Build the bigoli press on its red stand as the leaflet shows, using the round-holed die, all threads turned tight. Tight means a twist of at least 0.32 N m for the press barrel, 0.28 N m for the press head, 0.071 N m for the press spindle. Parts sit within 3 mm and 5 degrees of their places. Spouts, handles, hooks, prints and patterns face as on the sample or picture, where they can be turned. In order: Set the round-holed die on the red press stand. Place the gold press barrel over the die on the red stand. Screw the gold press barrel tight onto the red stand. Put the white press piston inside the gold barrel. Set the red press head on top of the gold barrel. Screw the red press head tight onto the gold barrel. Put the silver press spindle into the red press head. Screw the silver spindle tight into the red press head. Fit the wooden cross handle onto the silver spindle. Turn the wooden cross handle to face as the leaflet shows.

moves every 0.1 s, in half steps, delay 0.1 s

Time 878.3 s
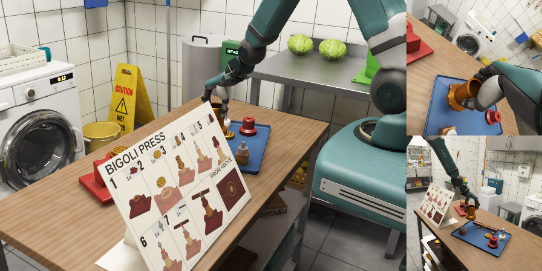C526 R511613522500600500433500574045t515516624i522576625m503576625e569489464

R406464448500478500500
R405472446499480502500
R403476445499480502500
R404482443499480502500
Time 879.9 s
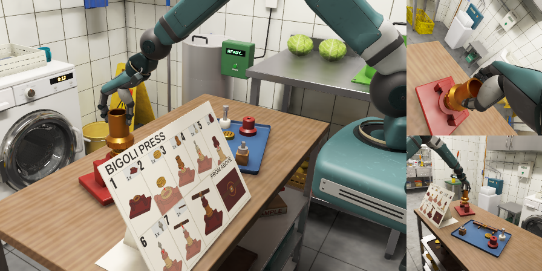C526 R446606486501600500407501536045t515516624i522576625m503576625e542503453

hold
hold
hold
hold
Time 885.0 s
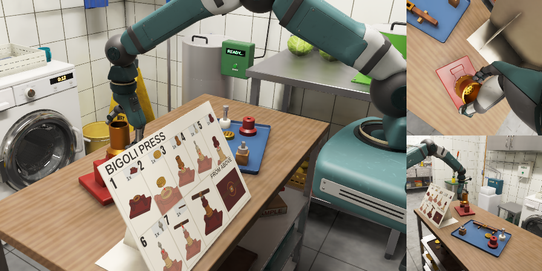C526 R447616485448580531569560460072t515503624i521590626m504590625e529518453

R494500493500588500500i500496500m500495500
R490498492499606502500i500501500m500495500
R490500494499616502500t501505501i500499500m500499500
R488502497499618502500t501510501i500497500m500498500
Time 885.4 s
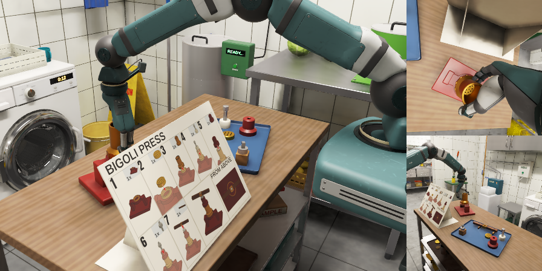C526 R447616485477580556529561426071t515501624i521589626m504586625e526523452

R487502501499618502500t501511501i500495500
R488502504499616502500m500497499
R490502505499616502500t502511500i499495500m500496499
R491502507499618502500t502512500i499494500
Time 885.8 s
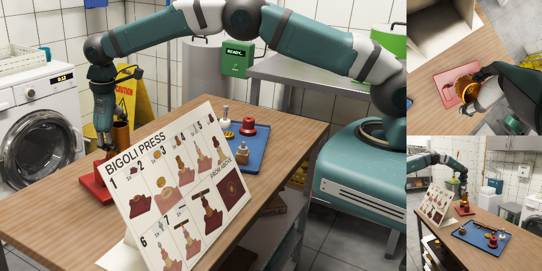C526 R447616485527580554463560429069t514504624i521588626m504587625e522533453

R492502510499620502500t502513500i499493500m500496500
R494504510499618502500t503513500m500495500
R496504511499618502500
R497504512499616502500
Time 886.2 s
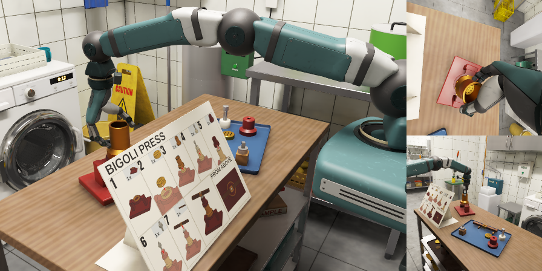C526 R446616485557581514421559482067t514504624i521587625m503586625e521542457

R501504513497618501500
R504502512497618501500
R506502513497618501500
R507502509498618499500
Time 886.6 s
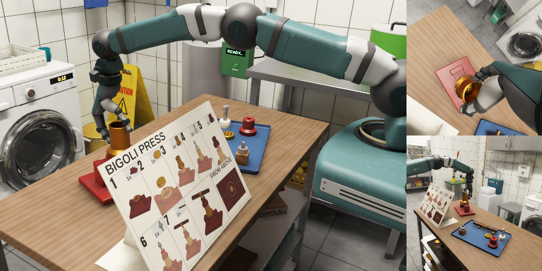C526 R446616486547581466434558547067t514505624i521587626m503586625e523539461

R510502508498618499500
R510504506498618499500
R512502503498618499500
R513504501496618499500
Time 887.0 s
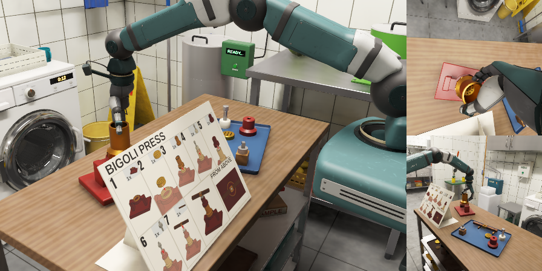C526 R446616486504580441492559580067t514504624i521587626m503586625e527529461

R512504498497618497500
R511502494497618497500
R509502493499616497500
R508504490498616499500
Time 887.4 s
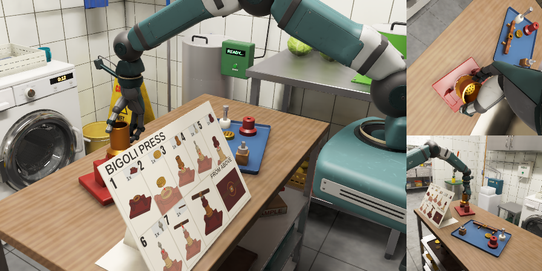C526 R447616486458580457555560558068t514505624i521587625m503587625e530521459

R506504490500614500500
R504502489500606500500t502510500i500495500m501496500
R501502492500582500500t500503500i500498500m500499500
R500502494500556500500t500499500i500501500m500501500
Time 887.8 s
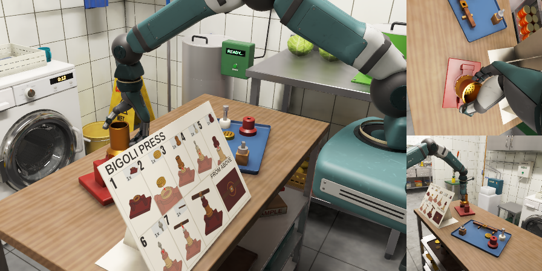C526 R447617486440580499580560501068t515505624i521587625m503587625e531518456

R501502498500530500500t500497500i500503500m500503500
Rt500495500i500505500m500506500
hold
R500500500m500504500
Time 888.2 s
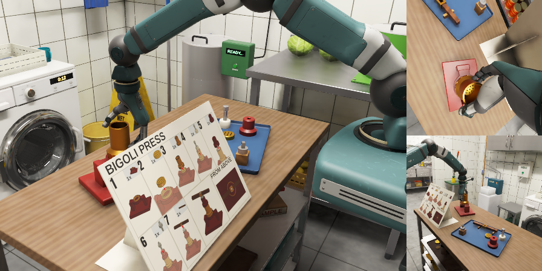C526 R447617486441580510579560486076t514500624i521591625m503591625e530518455

R500500500500494500500t501500500i500501500
R501500503500470500500i500501500
R500500506500440500500
R498500510499412502500m501500500
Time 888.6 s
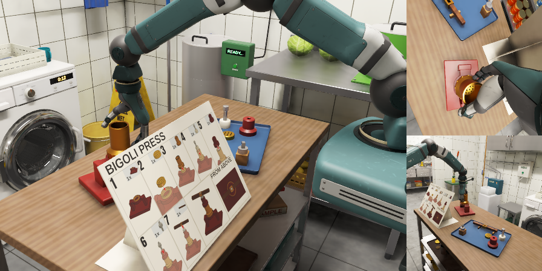C526 R447617486440580501580560498079t514499624i521593625m503594625e530518455

R496500511499394502500
R493500512499386502500
R492500510501382503500
R489500506501382503500
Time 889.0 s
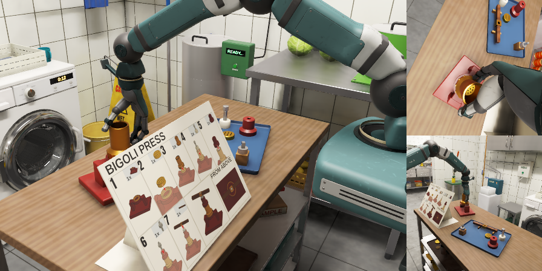C526 R447617486456580459559560554079t515499624i521593625m504594625e530520458

R488500504502382501500
R487500501502382501500
R488500497502382501500
R489500496502384501500
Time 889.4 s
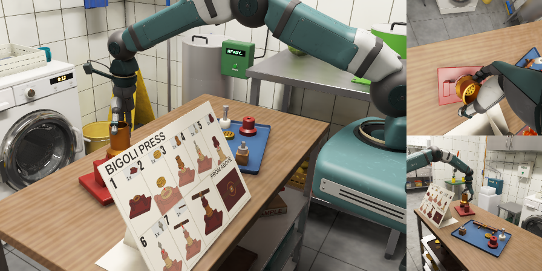C526 R446617486501580440496560580079t515499624i521593625m504594625e528527461

R490500494502384501500
R493500491502382501500
R494500489502382501500
R496500488502384501500
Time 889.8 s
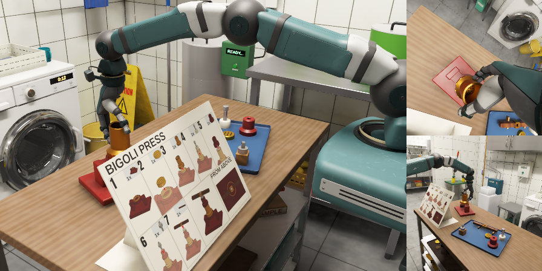C526 R446617486546581463437559550079t515499624i521593625m504594625e524537461

R498500488503384499500
R501500487503382499500
R504500489503382499500
R506498490503384499500
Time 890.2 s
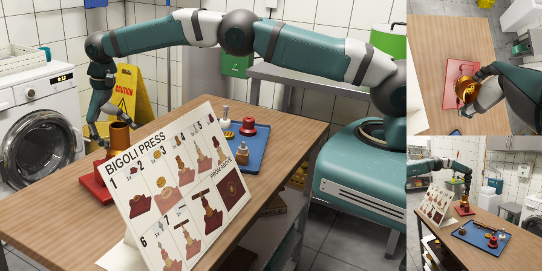C526 R446617485557581511420559486079t515499624i521593625m504594625e521542458

R507498492503384499500
R509500493501382498500
R511498494501382498500
R512498496501382498500
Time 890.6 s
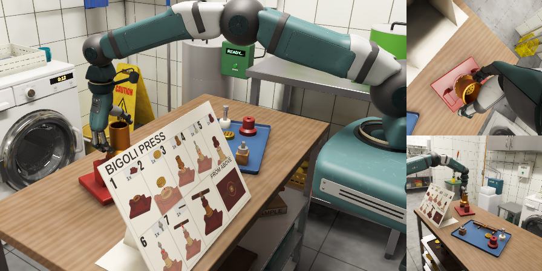C526 R447617485529580552458560432079t515499624i521593625m504594625e522535454

R513498499501384498500
R513500501501384498500
R511500504501384498500
R510500508501388498500
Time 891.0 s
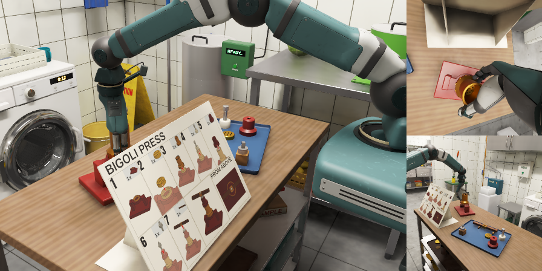C526 R447617485480579557524561424079t515499624i521593625m504594625e525525452

R509498510501394498500t500506500i500495500m500495500
R506498507501418498500
R502500505500444500500t500506500i500495500m500495500
R501500503500470500500t500501500i500495500m500495500
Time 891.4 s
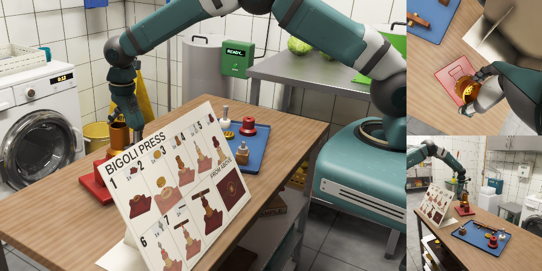C526 R448617486449580533567560456072t515503624i521589625m504589625e529519453

Ri499500500m500495500
Rt499507500i500498500m500499500
Rt499513500i500495500m500499500
Rt500517500i500491500m500497500
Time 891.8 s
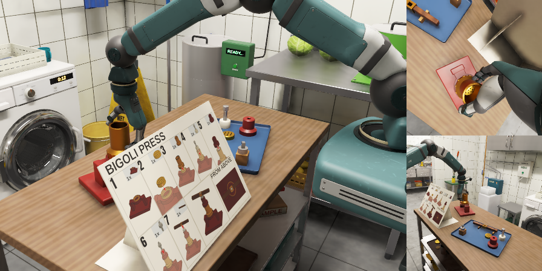C526 R448617486447580528570560462069t516504624i521588625m504588625e529519453

hold
R499502497500516500500t499514500m500495499
R498502493500542500500
R497502492500570500500t500514500
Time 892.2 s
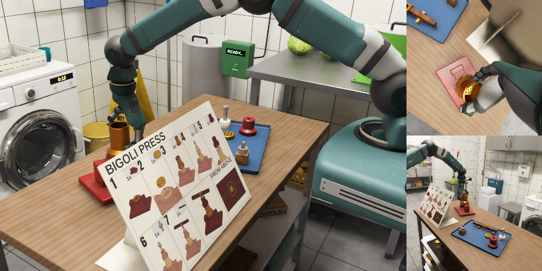C526 R447617486450580533567560457067t515505624i522587625m504588625e529519453

R493502491501592503500
R491502490501606503500
R488502493501614503500
R487502495501614503500
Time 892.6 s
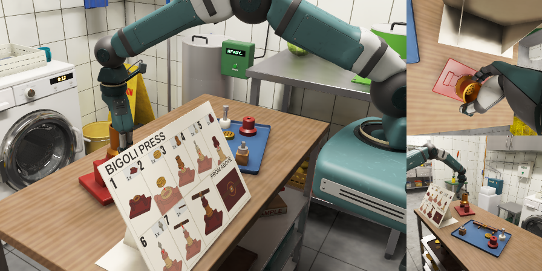C526 R447617485481580557526560424067t514505624i522587625m504588625e526524452

R486502499500614504500
R487502501500614504500
R488502504500612504500
R487502506499612502500
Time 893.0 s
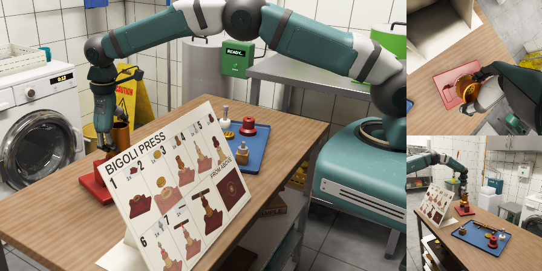C526 R447617485528580553461560430067t514505624i522587625m504588625e522533454

R488502508499612502500t502514500
R491504512499612502500
R495502513499612502500
R497502514497614501500
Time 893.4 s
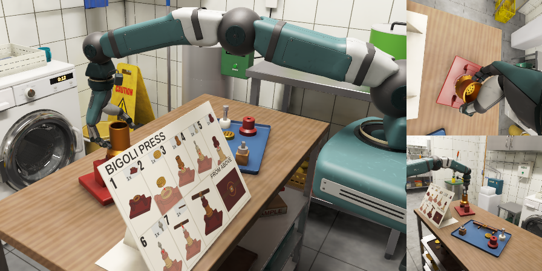C526 R446617485557581516422559480067t515505624i522587625m504587625e521541457

R499504513497614501500
R501502513497612501500
R504502512497612501500
R506504511498612499500
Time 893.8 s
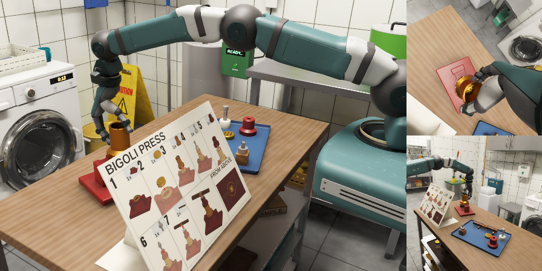C526 R446617486549581468431558543066t514505624i522586625m504587625e522540460

R509502510498612499500
R510502508498612499500
R511502504498612499500
R512502503496612499500
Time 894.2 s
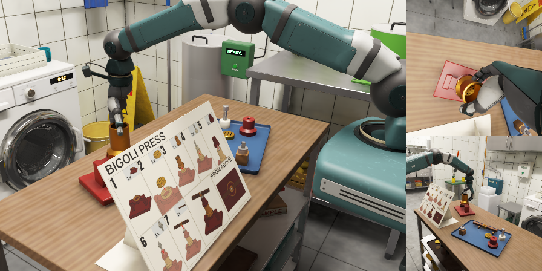C526 R446617486510581442484559579067t514505624i522586625m504587625e526531462

R513502501497610497500t503514500i498493500m501497501
R512502498497602497500
R510502497499590497500
R509502495498580499500
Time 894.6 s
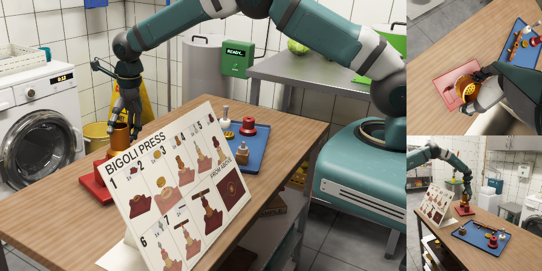C526 R447617486466580450543560567067t516505624i521587625m504588625e529523460

R507502494498576499500
R507502494500574500500
R505502493500572500500
R503502493500572500500
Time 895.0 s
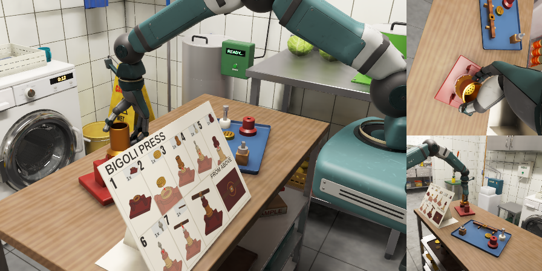C526 R447617486445580475572560534067t516505624i521587625m504587625e531519458

R503502493500572500500
R503502493500566500500t500514500m501496500
R500502494500554500500
R500502496500536500500
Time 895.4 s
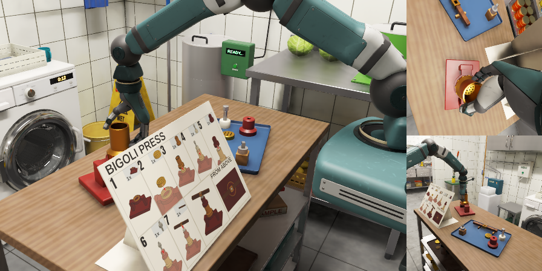C526 R447617486441580503580560496067t514505624i522587626m504588625e530518455

R501502496501518503500
Rt506514500
hold
hold
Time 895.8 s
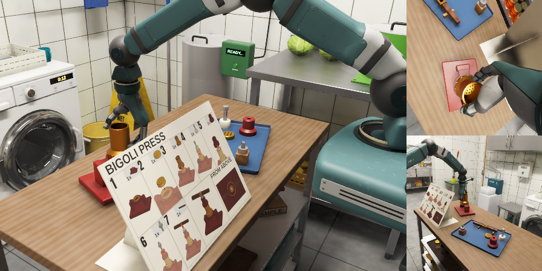C526 R447617486441580510579560486067t512505624i521586625m505587625e530518454

hold
R500500500t504507500i499497500m500499500
Rt499500500i500499500m500501500
Rt500498500i500502500m500502500
R501500503499496502500t500496500i500504500m500504500
R500500504500474500500t501496500i500507500m500506500
R500500506500448500500t503496500
R499500508499422502500t503499500
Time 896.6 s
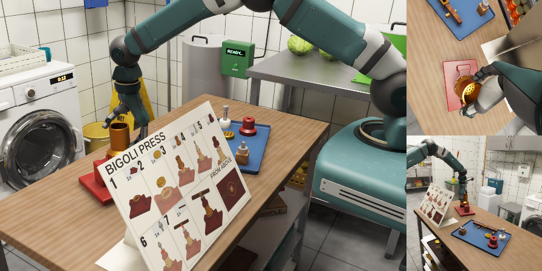C526 R448617486441580505580560492075t512501624i522591626m505591625e530518455

R496500509499404502500i499500500m499501500
R494500510499394502500
R492500510501392503500
R493500508501398503500
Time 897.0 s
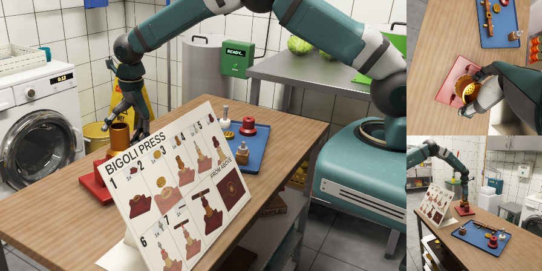C526 R447617486449580468568560542079t515500624i521594625m504594625e530520458

R494502504502408501500t500506500i500495500m500495500
R493500502500430500500
R496500500500452500500t500506500i500496500m500495500
R497500501500474500500t500500501i500495500m500495500
